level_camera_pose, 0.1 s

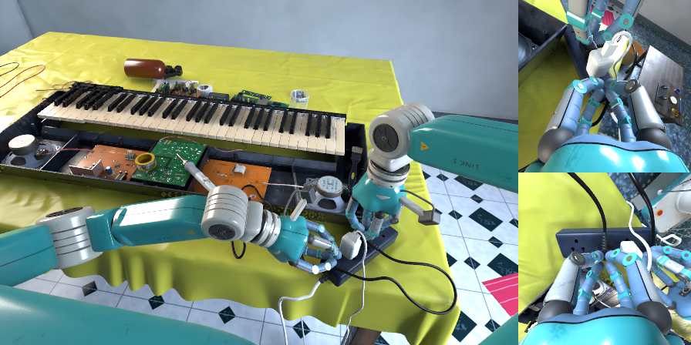R 207 477 390, 0 100 -1, -99 0 15, 8, tips 0 -11 124, 11 0 123, 0 10 123, -11 0 123. L 138 504 350, 87 50 -1, 45 -79 -43, 7, tips 0 11 123, 11 0 123, 0 -10 123, -11 0 123. Camera 559, 1 66 75, 100 -2 0
R552619348500600499401500515008t500500500i500500500m500500500r500500500 L534626337587550499545421457007t500500500i500500500m500500500r500500500

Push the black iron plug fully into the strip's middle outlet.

R552621348500600499401500515008t500500499i500500499 L535627337587550499545421458016t500501500i499500500m500491503r501500500
